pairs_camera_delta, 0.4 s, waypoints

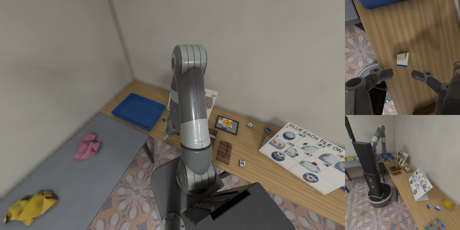R -7 152 962, -7 39 92, 73 -61 31, 42, tips 0 -34 158, 30 125 157, 0 31 160, -30 125 157. Base. Head -25 53. Camera 922, 0 -61 -79

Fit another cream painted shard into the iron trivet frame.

position x=-6 y=+20 z=+55 rotation rx=-14.4 ry=+3.3 rz=-1.9 grip=+1 thumb thumb_x=+0 thumb_y=+0 thumb_z=+0 index index_x=+0 index_y=+1 index_z=+0 middle middle_x=+0 middle_y=+0 middle_z=+0 ring ring_x=+0 ring_y=+0 ring_z=+0 | base forward=+0 left=+0 turn_left=+0.0 | head pan=+0.1 tilt=+0.0
